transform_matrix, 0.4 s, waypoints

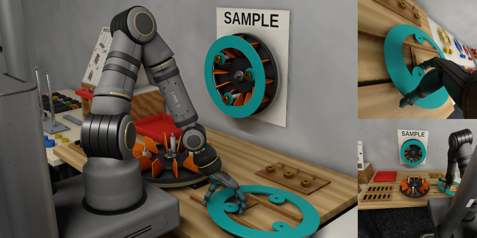R 357 -51 825, -13 11 -98, 69 -71 -17, 81, tips 13 -11 103, 18 89 104, 3 90 105. Base. Camera -383 -813 1430, 59 74 -31, 78 -63 -4
matrix: 0.714 0.688 -0.132 0.357 0.700 -0.705 0.113 -0.051 -0.016 -0.173 -0.985 0.825; gripper: 0.081; thumb: 0.013 -0.011 0.103; index: 0.018 0.089 0.104; middle: 0.003 0.090 0.105
base: 0.000 0.000 0.000

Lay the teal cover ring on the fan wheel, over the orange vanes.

matrix: 0.714 0.687 -0.132 0.356 0.700 -0.705 0.113 -0.052 -0.016 -0.173 -0.985 0.825; gripper: 0.075; thumb: 0.013 -0.004 0.104; middle: 0.004 0.081 0.105
